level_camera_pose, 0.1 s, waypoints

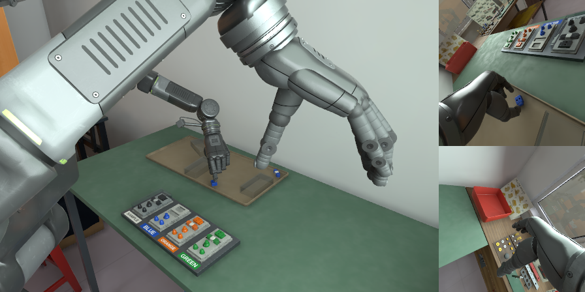R 100 189 332, 0 100 0, 99 0 -14, 96, tips 15 -12 123, 21 106 124, 4 106 125, -13 107 122, -28 104 102. L -40 619 1017, 1 100 -4, -25 4 97, 22, tips 15 -21 124, 15 -73 125, 7 -43 74, -10 -40 66, -21 -39 60. Base. Camera 661, -1 45 89, 100 3 0
R525547333500600500599500486096t500500500i500500500m500500500r500500500l500500500 L490655504501600496475504597022t500500500i500500500m500500500r500500500l500500500 B500500500

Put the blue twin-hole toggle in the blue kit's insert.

L490659504501600496475504597022l501500499 B501500500
